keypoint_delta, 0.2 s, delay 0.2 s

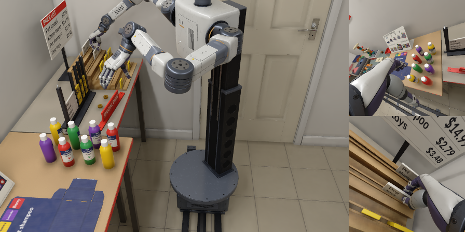R -538 930 1962, 0 100 0, -100 0 10, 3, tips 15 38 124, 23 56 125, 7 56 125, -9 40 61, -20 38 55. L -267 707 1180, 0 100 0, 86 0 52, 96, tips 15 12 123, 21 -106 124, 4 -106 125, -13 -107 122, -28 -104 102. Base. Camera 1855, -1 61 79, 100 2 0

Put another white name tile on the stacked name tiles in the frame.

R499451485496500501505500500t503523490i498489496m499488494r500500501l500500500 L500500500 B500500500
